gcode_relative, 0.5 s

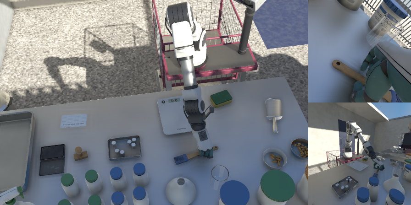R 888 -161 903, 0 -1 -100, 98 21 -1, 15, tips 17 26 107, 17 68 108, 6 43 74, -10 40 66. Camera 1644 -415 2253, -62 4 -78, 12 99 -5

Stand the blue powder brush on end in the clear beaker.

G91 G1 X0.3 Y-0.4 Z-8.6 A0.0 B0.0 C0.0 S15.4
